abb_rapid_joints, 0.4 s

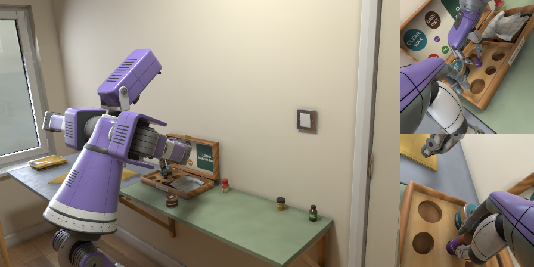R joints 87 -16 -85 54 43 -43 16, 515 283 65, 17 3 -99, 49 87 11, 15, tips 15 29 125, 24 59 126, 7 59 125, -10 43 56. L joints 106 100 -103 112 101 -35 -29, 388 406 123, 0 0 -100, -86 50 0, 70, tips 15 -4 125, 23 -89 126, 6 -89 125, -10 -40 66. Torso joints 441. Base. Camera -601 -1154 730, 68 69 -24, 70 -71 -6
T_ROB_R: MoveAbsJ [87.4,-15.8,-85.5,53.6,43.0,-43.1,16.2], vmax, fine, tool0;
T_ROB_R: g_MoveTo 15.2;
T_ROB_R: Set_thumb [15.2,28.9,124.6];
T_ROB_R: Set_index [23.9,58.9,126.2];
T_ROB_R: Set_middle [6.5,59.4,125.4];
T_ROB_R: Set_ring [-10.2,43.1,55.9];
T_ROB_L: MoveAbsJ [106.0,99.5,-102.8,111.7,101.1,-34.8,-28.6], vmax, fine, tool0;
T_ROB_L: g_MoveTo 69.9;
T_ROB_L: Set_thumb [15.3,-4.2,124.7];
T_ROB_L: Set_index [23.5,-89.1,125.7];
T_ROB_L: Set_middle [6.0,-89.0,125.1];
T_ROB_L: Set_ring [-9.8,-39.9,66.3];
Set_torso [440.5];
Set_base [0.0,0.0,0.0];

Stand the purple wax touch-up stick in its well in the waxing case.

T_ROB_R: MoveAbsJ [87.2,-15.9,-85.6,53.4,42.9,-42.9,16.1], vmax, fine, tool0;
T_ROB_R: g_MoveTo 21.5;
T_ROB_R: Set_thumb [15.1,26.2,124.6];
T_ROB_R: Set_index [24.1,62.4,126.3];
T_ROB_R: Set_middle [6.5,63.5,125.5];
T_ROB_R: Set_ring [-9.7,43.2,55.6];
T_ROB_L: g_MoveTo 70.1;
T_ROB_L: Set_thumb [15.4,-3.9,124.6];
T_ROB_L: Set_index [23.5,-88.9,125.7];
T_ROB_L: Set_middle [6.0,-89.2,125.1];
T_ROB_L: Set_ring [-9.8,-39.9,66.4];
